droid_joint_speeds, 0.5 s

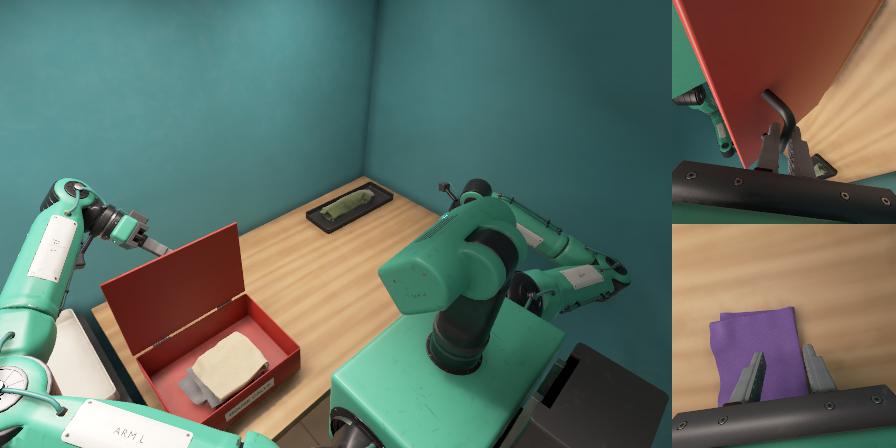R joints 131 114 -116 131 80 -90 21, 378 -521 80, 36 2 -93, -3 -100 -3, 43. L joints 108 38 -97 70 -29 101 -37, 606 186 275, -48 -58 -66, 81 0 -58, 10. Torso joints 543. Base. Camera -63 374 841, 56 -56 -61, -69 -72 3

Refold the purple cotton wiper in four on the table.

[-0.06, 0.10, -0.22, -0.02, -0.19, 0.24, -0.11, 0.61, 0.00, 0.00, 0.00, 0.00, 0.00, 0.00, 0.00, 0.92, 0.001, 0.000, 0.000, 0.000]
